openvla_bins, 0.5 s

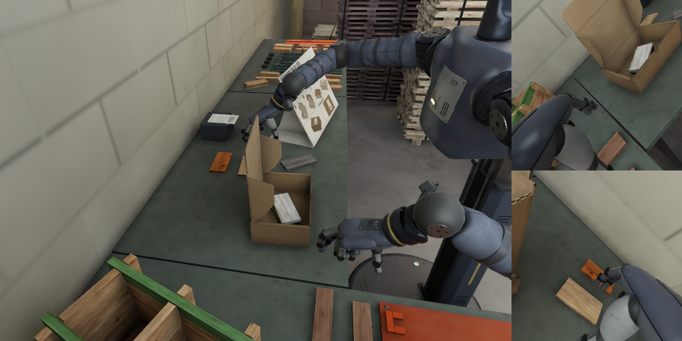R 19 -102 1166, 3 81 58, -100 0 6, 82, tips 15 -2 125, 24 95 126, 6 95 126, -10 40 66, -21 39 59. L 199 181 714, -5 78 62, 87 34 -36, 96, tips 15 12 123, 24 -106 124, 7 -106 125, -10 -40 66, -21 -39 59. Base. Camera 1528, -4 -82 -58

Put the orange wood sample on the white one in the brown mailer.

40 124 156 127 143 138 218 128 128 128 128 128 128 128 128 128 128 128 128 128 128 128 128 128 128 128 128 128 255 128 128 128 128 128 128 128 128 128 128 128 128 128 128 128 128 128 128
